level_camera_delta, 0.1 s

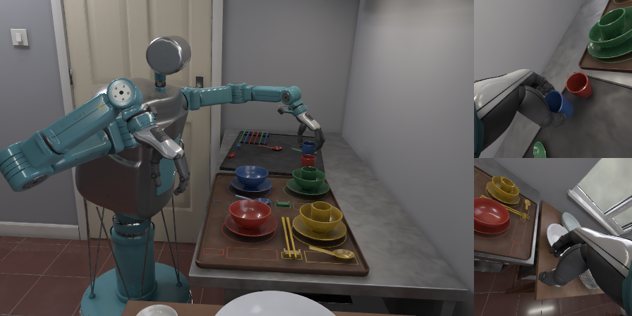R -145 351 783, 0 100 0, 87 0 -50, 48, tips 15 15 124, 21 78 126, 4 78 125. L 311 459 1455, 0 100 0, -85 0 53, 47, tips 15 -16 124, 21 -78 125, 4 -79 125. Base. Camera 553, 1 34 94, 100 -3 0

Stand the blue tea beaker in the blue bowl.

R500500500500500500501t500500500m500500500 L500485500500500500485t501487498i499508499m500505499 B500500500
